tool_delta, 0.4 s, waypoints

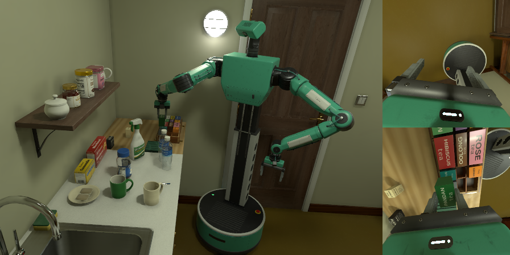R -172 732 1816, -1 100 0, 100 1 1, 41. L 553 922 1395, 0 100 0, -88 0 48, 110. Base. Camera 1804, 2 41 91, 100 -6 0

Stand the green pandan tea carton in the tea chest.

R467592510499500503492 L500500500 B500500500
